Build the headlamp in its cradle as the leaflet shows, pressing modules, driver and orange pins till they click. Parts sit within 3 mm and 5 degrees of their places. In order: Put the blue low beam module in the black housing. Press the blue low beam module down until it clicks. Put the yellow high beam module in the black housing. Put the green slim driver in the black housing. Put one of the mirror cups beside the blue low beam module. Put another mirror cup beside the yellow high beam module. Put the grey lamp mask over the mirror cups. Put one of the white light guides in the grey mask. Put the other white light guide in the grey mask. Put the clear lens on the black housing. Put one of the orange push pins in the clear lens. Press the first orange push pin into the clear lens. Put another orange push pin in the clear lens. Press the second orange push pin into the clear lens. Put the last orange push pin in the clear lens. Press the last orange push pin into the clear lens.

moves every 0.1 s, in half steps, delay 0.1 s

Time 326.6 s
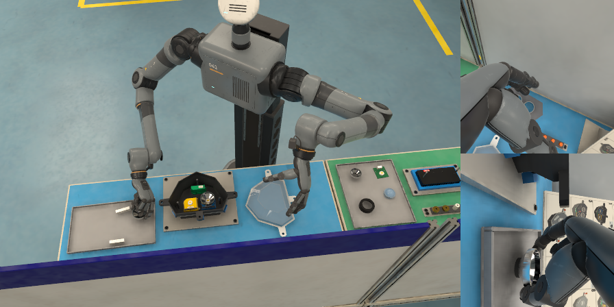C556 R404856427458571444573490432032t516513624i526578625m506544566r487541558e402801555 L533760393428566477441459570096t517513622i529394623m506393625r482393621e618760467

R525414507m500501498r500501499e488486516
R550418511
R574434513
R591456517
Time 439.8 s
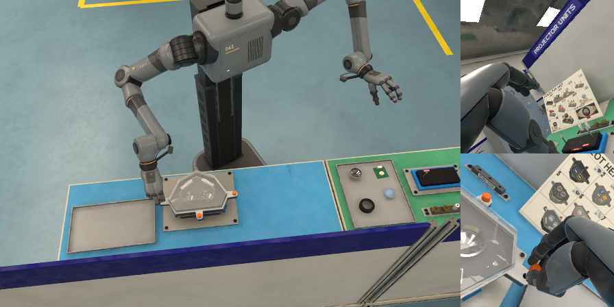C556 R428837432501600495519495402007t517536623i524558625m506560624r486543556e391789543 L655805527546561436464579550096t517511623i529397625m506395625r487460566e611729624

R498512504489500499500
R500516503492500500500
R500518503494500500500
R500516500
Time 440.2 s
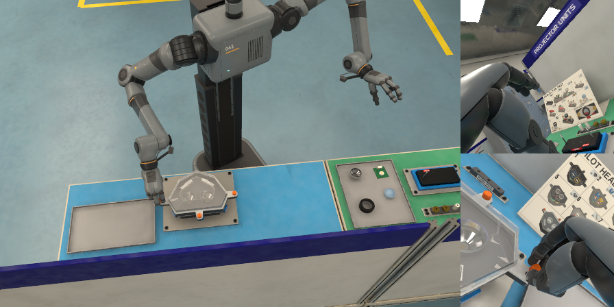C556 R428840433502599489520489403007t517536623i524558625m506560624r486543556e393791547 L655805527546561436464579550096t517511623i529397625m506395625r487460566e611729624

R500510500
R500508500t503514496m500495498 L500500500
Rt503516495i499490497m500494498
R499506499t504517494i499489496m500493497
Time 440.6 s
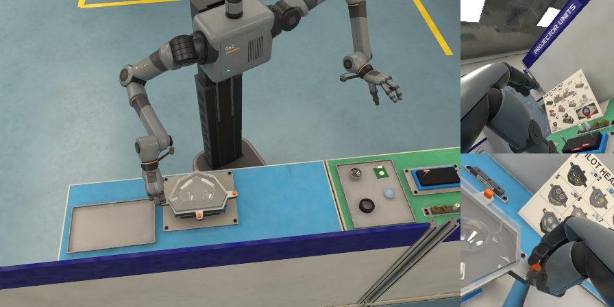C556 R428841433502599488520488403006t517536623i524558625m506560624r486543556e394792547 L655805528546561436464579550096t517511623i529397625m506395625r487460566e611729624

R499506499t504521492i499487495m500492496
R499510499t505527488i499483493m500488494
R499514499t505528487
Rt505529487i499483493m500488495
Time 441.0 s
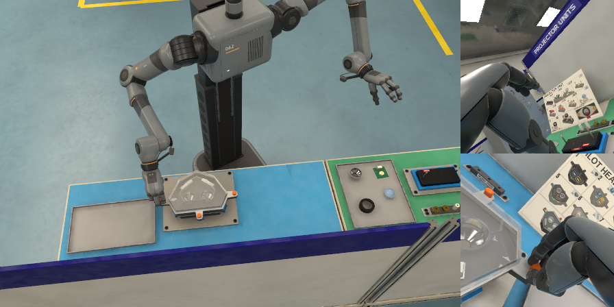C556 R428842433502599488520488403005t517537623i524558625m506559623r486543556e394792547 L655805528546561436464579550096t517511623i529397625m506395625r487460566e611728624

hold
R499506499
R499504499t503522491i499487495m500491496
R499502499t501508498i500495499m500497499
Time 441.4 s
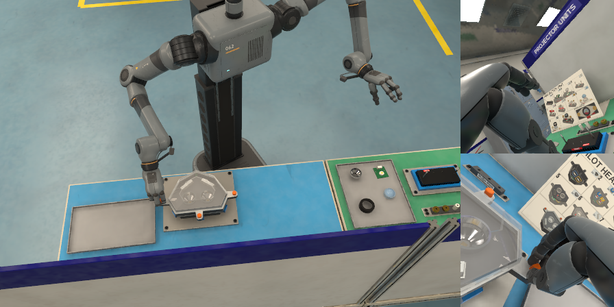C556 R428842433502599488520488403005t517537623i524558625m506559624r486543556e394792547 L655805528546561436464579550096t517511623i529397625m506395625r487460566e611729624

Rt500499500i500501500m500501500
Rt500499500i500501500
R499504499t500498499i500502499m500502499
Rt500498500i500502500m500502500
Rt500496500i501506500m500505500r500499502
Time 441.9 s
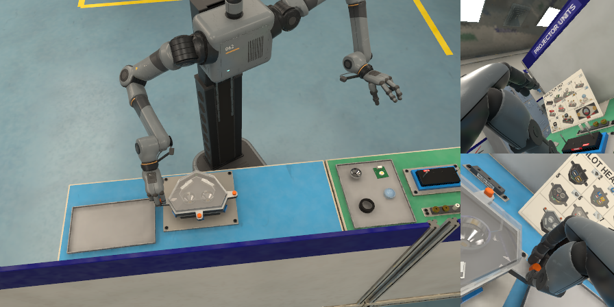C556 R428842433502599489519488403010t517534623i525560625m506561623r486543556e394792547 L655805528546561436464579550096t517511623i529397625m506395625r487460566e611729624

Rt500495501i501507500m500506501r500499505
Rt500495501i500504500m500503501r500498506
Rm500500501r500498506
R500496500t500499500r500499505
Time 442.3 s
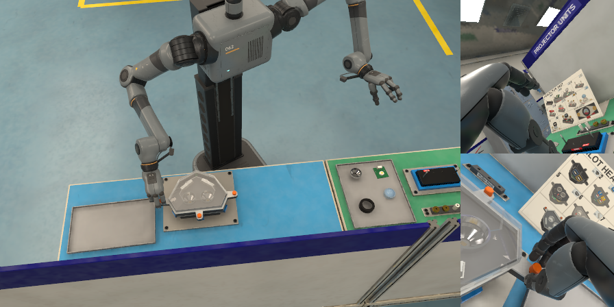C556 R428842433502599489519489403021t517529624i525566625m506567624r487541562e394792547 L655805527546561436464579550096t517511623i529397625m506395625r487460566e611728624

R500486500r500500504
R499476499503500500500
R494478500508504500500i500499499
R492488500515508502500
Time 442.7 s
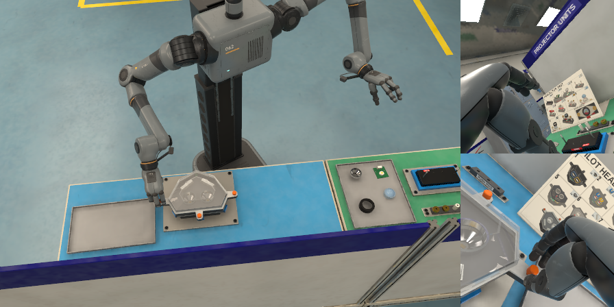C556 R428839433502600490519490402020t517529623i525566625m506565625r487541566e392790545 L655805527546561436464579550096t517511623i529397625m506395625r487460566e611728624

R492494497515508502500
R492496497513508502500
hold
hold
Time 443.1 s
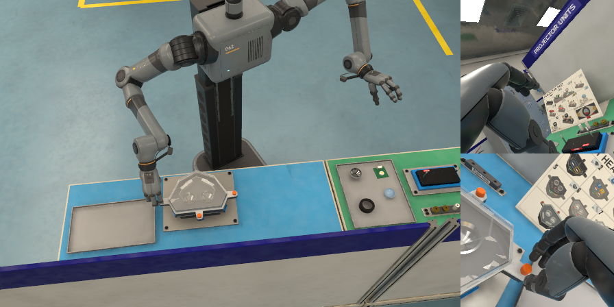C556 R426838433500600500513500401020t517529623i525565624m506565625r487541566e391789541 L655805527546561436464579550096t517511623i529397625m506395625r487460566e611728624

hold
Rt500504500i500496500m500495500
hold
Rt500504500m500495500
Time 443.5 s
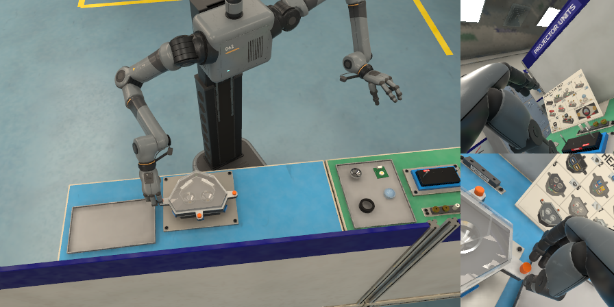C556 R426837433500600500513500401016t517530623i525563624m506563625r487541566e391789541 L655805527546561436464579550096t517511623i529397625m506395625r487460566e611728624

Rt500504500i500496500m500495500
Rt500504500i500496500m500495500
Rt500504500i500496500m500494500
Rt500504500i500496500m500494500
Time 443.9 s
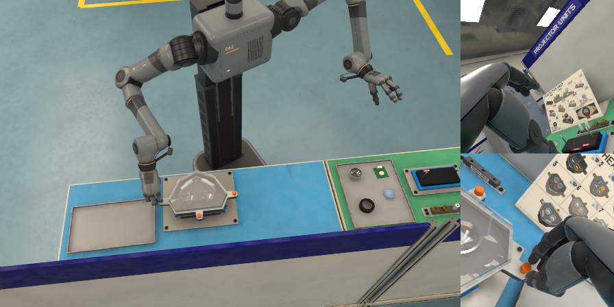C556 R426837433500600500513500401006t517535624i525558624m506557625r487541566e391789541 L655805527546561436464579550096t517511623i529397625m506395625r487460566e611728624

Rt500504500i500496500m500495500
Rt500504500i500496500
Rt500504500i500496500
R500504500t500504499i500498500m500498499
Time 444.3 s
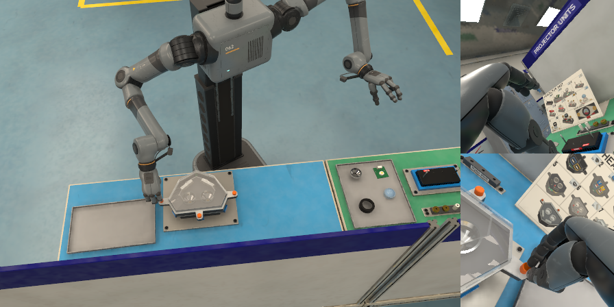C556 R426838433500600500513500401000t517540624i524554625m506551625r487541566e391789541 L655805527546561436464579550096t517511623i529397625m506395625r487460566e611728624

R500510500t501513495i499493497m500493496r500500498
R499514499t503524489i499488494m500488493r500500497
R500518500t502517493i499491496m500492496
R499522501503500500500t501508497i500496498m500497498r500500497
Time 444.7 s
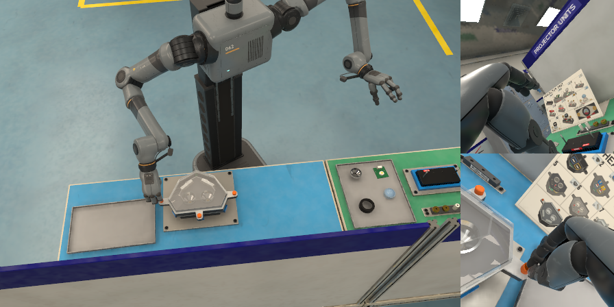C556 R426838432500600499513499401000t517543622i524552624m506548623r487541564e392790541 L655805528546561436464579550096t517511623i529397625m506395625r487460566e611728624

R497526503t501500500i500500501m500501501r500500497
R498526504t500500499
Rt500501499i500501500m500501500r500500497
Ri500502500r500501498
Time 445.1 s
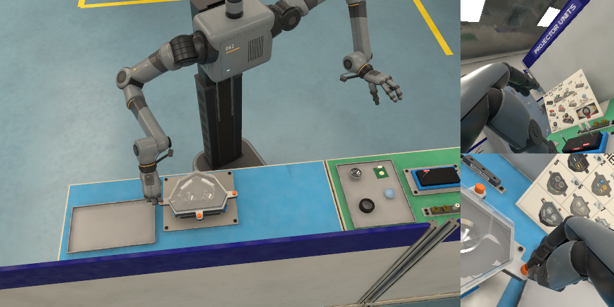C556 R426840432500600499513499401000t517540623i524551624m506549624r487541561e392790541 L655805528546561436464579549096t517511623i529397625m506395625r487460566e611729624

Rr500501500
R498514504t500502499
R498504504i500502501r500500501
R499494501
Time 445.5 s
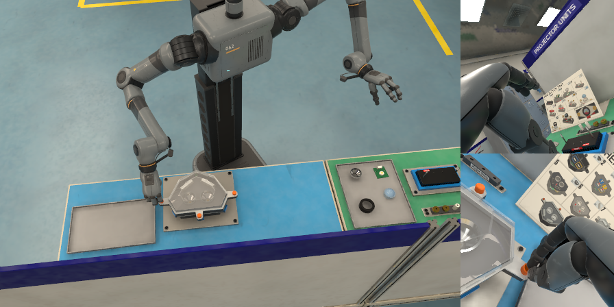C556 R426840433500600500513500401000t517541622i524552624m506550624r487542560e392790541 L655805528546561436464579550096t517511623i529397625m506395625r487460566e611729624

R499486501m500499500
R500484500
Ri500499500
Rt500502500
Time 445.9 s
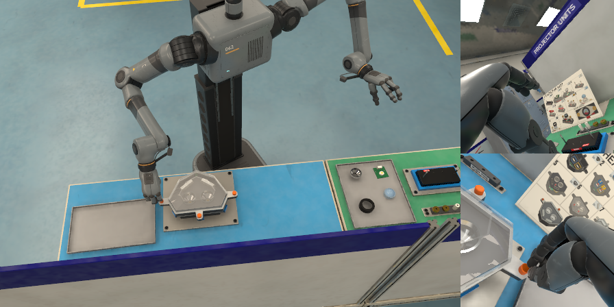C556 R426837433500600501513501401000t517541622i524554624m506549624r487541561e391789541 L655805527546561436464579550096t517511623i529397625m506395625r487460566e611728624

hold
hold
Ri500498500
R500496500
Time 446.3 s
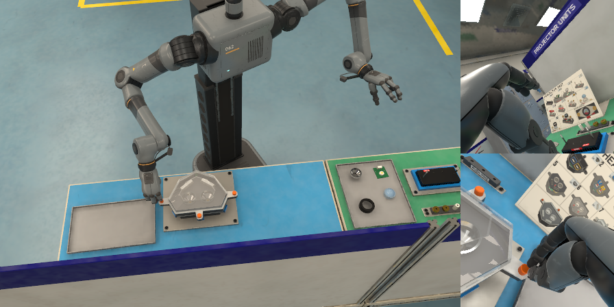C556 R426837433500600501513501401000t517541623i524553625m506549624r487541561e391789541 L655805527546561436464579550096t517511623i529397625m506395625r487460566e611728624

R503476500499500499500e493488498
R507456496493498498500t499501500i500499499m500501500
R526442487479492495500t499488503i501512503m500514504r500499502
R549436477464488490500t499467503i503532503m500534505r500499504
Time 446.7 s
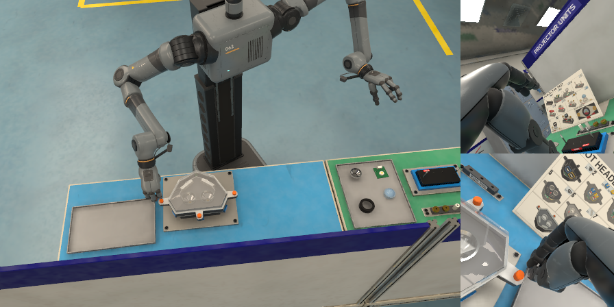C556 R429829431502600494516493401000t516539623i524555625m506552625r487541561e390788542 L655805527546561436464579550096t517511623i529397625m506395625r487460566e611728624

R564436469452484489500t500450499i504546500m500551501r500499505
R569442466448482488500t501457496i504537497m500539498r500500504
R569446466447482486500i502525495m500523496
R564450466450482486500m500511497
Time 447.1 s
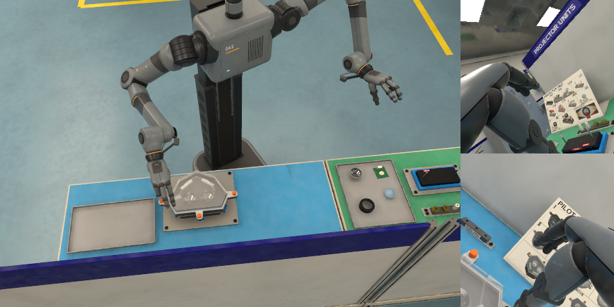C556 R444815423514590459525457414094t517490623i529601625m506601626r487540566e397797546 L655805527546561436464579550096t517511623i529397625m506395625r487460566e611728624

R551462473461486490500
R535476482472490493500
R517488489
R506496497496498498500
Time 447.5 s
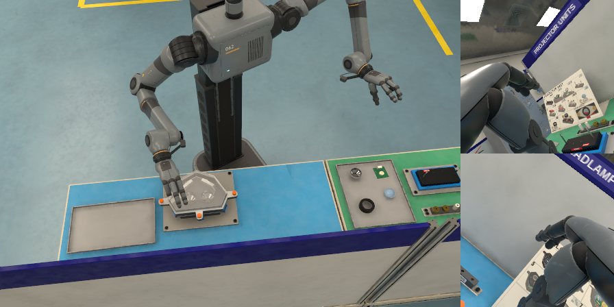C556 R452809418522579442529438427096t517487622i529606623m506607624r487541566e403802545 L655805527546561436464579550096t517511623i529397625m506395625r487460566e611728624

hold
hold
hold
hold
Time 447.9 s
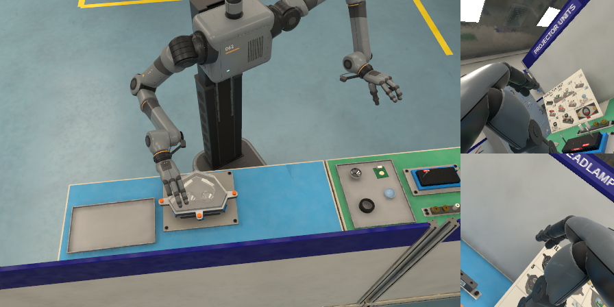C556 R452809418523578442529438427096t517487622i529606623m506607624r487541566e403802545 L655805527546561436464579550096t517511623i529397625m506395625r487460566e611728624

hold
hold
hold
hold
